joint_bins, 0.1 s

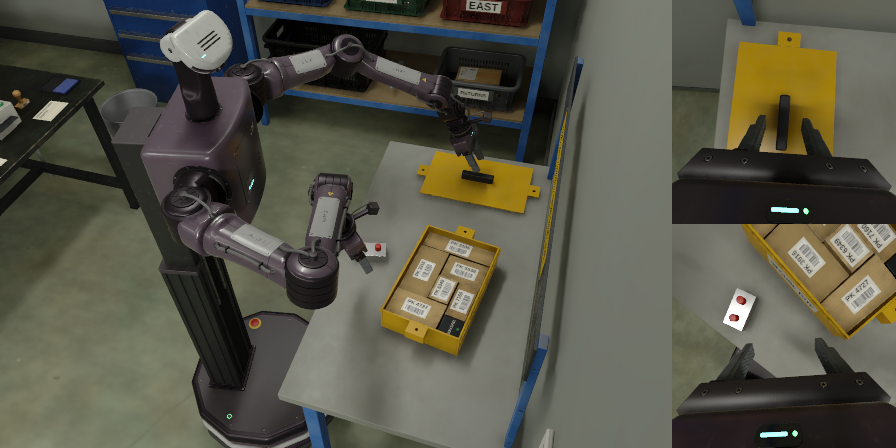R joints 90 29 -102 125 -72 -22 -30, 381 -31 152, 25 15 -96, 53 -85 0, 86. L joints 86 44 -119 50 -33 17 -84, 694 428 85, 45 -10 -88, -22 -98 0, 50. Torso joints 800. Base. Camera 540 -978 1305, -15 67 -73, 99 14 -7

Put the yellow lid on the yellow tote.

128 128 128 128 128 128 128 200 123 124 128 121 132 130 128 116 128 128 128 128
